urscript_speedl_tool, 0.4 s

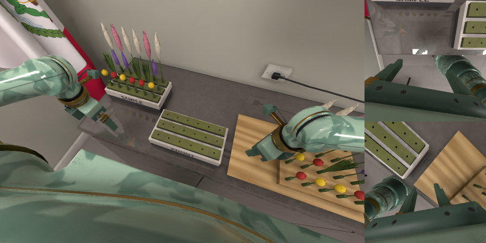R 242 460 164, -11 98 16, 83 0 55, 44. L -284 437 264, 4 100 6, 85 0 -53, 110. Base. Camera 640, 0 86 50, 100 0 0

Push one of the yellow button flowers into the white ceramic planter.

speedl(in_tool([-0.129, 0.148, -0.019, -0.16, 0.20, 0.65]), a=5) # right
rq_move(153) # right
speedl(in_tool([0.000, 0.000, 0.000, 0.00, 0.00, 0.00]), a=5) # left
rq_move(0) # left
set_base([0.000, 0.000, 0.000])
